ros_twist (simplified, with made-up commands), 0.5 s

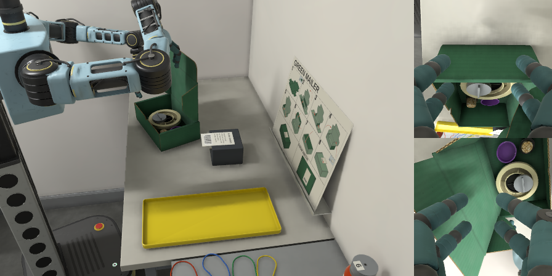R 495 -48 1075, 31 0 -95, -90 32 -30, 29, tips 18 -23 131, 19 22 130, -19 22 130, -19 -22 130. L 473 149 877, 1 -34 -94, 100 0 1, 70, tips 18 43 131, 19 -43 131, -19 -43 131, -19 43 131. Base. Camera 31 -1159 1615, 39 71 -59, 87 -49 -1

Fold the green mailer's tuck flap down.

right_twist: {linear: {x: 0.121, y: -0.021, z: 0.052}, angular: {x: -0.07, y: -0.12, z: 0.51}}
right_gripper: {position: 0.033}
right_thumb: {thumb_x: 0.000, thumb_y: 0.000, thumb_z: 0.000}
right_index: {index_x: 0.000, index_y: 0.000, index_z: 0.000}
right_middle: {middle_x: 0.000, middle_y: 0.000, middle_z: 0.000}
right_ring: {ring_x: 0.000, ring_y: 0.000, ring_z: 0.000}
left_twist: {linear: {x: 0.000, y: -0.001, z: 0.000}, angular: {x: 0.00, y: 0.00, z: 0.00}}
left_gripper: {position: 0.070}
left_thumb: {thumb_x: 0.000, thumb_y: 0.000, thumb_z: 0.000}
left_index: {index_x: 0.000, index_y: 0.000, index_z: 0.000}
left_middle: {middle_x: 0.000, middle_y: 0.000, middle_z: 0.000}
left_ring: {ring_x: 0.000, ring_y: 0.000, ring_z: 0.000}
cmd_vel: {linear: {x: 0.000, y: 0.000}, angular: {z: 0.000}}
